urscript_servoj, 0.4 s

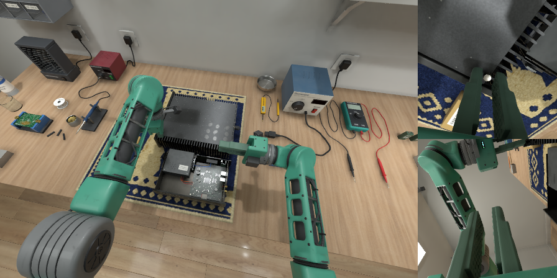R joints -2 -8 65 35 123 -105 35, 513 28 216, 2 100 0, 0 0 -100, 14. L joints 2 17 71 7 36 -117 143, 588 266 94, -1 6 -100, -96 -27 -1, 14. Torso joints 419. Base. Head 10 60. Camera 266 12 685, 49 9 -87, 18 -98 0
servoj([-0.0432, -0.1472, 1.1299, 0.6184, 2.1404, -1.8257, 0.6051]) # right
rq_move(221) # right
servoj([0.0273, 0.3013, 1.2366, 0.1231, 0.6280, -2.0468, 2.5038]) # left
rq_move(220) # left
set_torso([0.419])
set_base([0.000, 0.000, 0.0000])
set_head([0.1759, 1.0483])

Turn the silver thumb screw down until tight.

servoj([-0.0433, -0.1511, 1.1472, 0.6024, 2.1405, -1.8255, 0.6022]) # right
servoj([0.0276, 0.2996, 1.2151, 0.1515, 0.6330, -2.0559, 2.5088]) # left
rq_move(254) # left
set_torso([0.418])
set_head([0.1770, 1.0483])
